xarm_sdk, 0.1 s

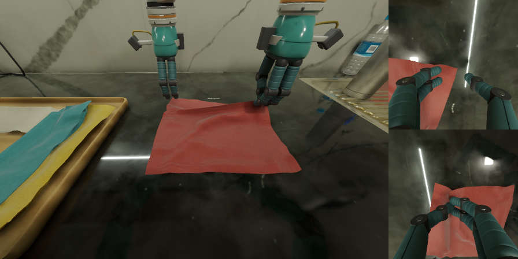R 458 -158 904, 0 0 -100, -100 -1 0, 0, tips 0 -7 144, 12 2 145, -12 1 146. L 556 64 887, 4 -2 -100, 100 1 4, 42, tips 0 30 146, 12 -30 147, -12 -28 147. Base. Head 0 42. Camera 192 0 1053, 74 0 -67, 0 -100 0
right.set_servo_cartesian([458.2, -157.9, 904.4, -179.8, -0.2, -89.2])
right.set_gripper_position(0)
right.move_thumb(0.0, -6.5, 144.0)
right.move_index(11.5, 1.9, 145.2)
right.move_middle(-11.5, 1.3, 145.7)
left.set_servo_cartesian([556.1, 63.6, 886.8, 177.8, 1.0, 90.7])
left.set_gripper_position(286)
left.move_thumb(0.0, 30.2, 145.5)
left.move_index(11.5, -30.1, 146.8)
left.move_middle(-11.5, -28.4, 146.9)
base.move(0.0, 0.0, 0.0)
head.move(0.0, 42.1)

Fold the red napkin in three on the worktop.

right.set_servo_cartesian([458.1, -157.8, 904.0, -179.9, -0.2, -89.2])
right.move_thumb(0.0, 11.9, 133.7)
right.move_index(11.5, -11.6, 137.6)
right.move_middle(-11.5, -13.4, 137.7)
left.set_servo_cartesian([536.4, 63.4, 894.5, 179.2, 1.0, 90.6])
left.set_gripper_position(290)
left.move_thumb(0.0, 30.2, 146.2)
left.move_index(11.5, -29.3, 146.9)
left.move_middle(-11.5, -28.6, 147.1)
base.move(0.0, 0.2, 0.0)
